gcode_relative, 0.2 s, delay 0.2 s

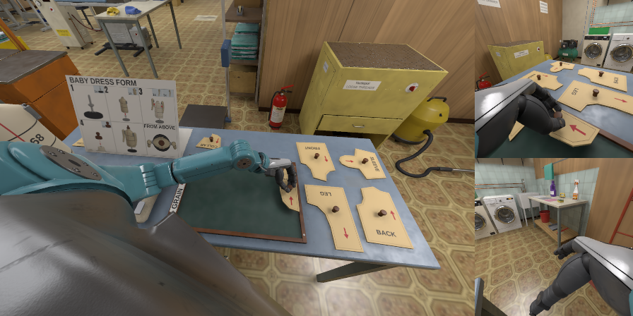R 294 -311 89, 64 -18 -75, -33 -94 -6, 96, tips 15 -12 123, 21 106 124, 4 106 125. L 475 90 50, -6 -61 -79, -100 10 1, 11, tips 15 -31 124, 21 -58 125, 4 -55 125. Base. Head 38 50. Camera 126 47 566, 50 39 -77, 61 -79 0

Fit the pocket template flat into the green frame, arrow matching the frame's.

T2 G91 G1 X0.0 Y0.0 Z0.0 A0.0 B0.0 C0.0 S0.0
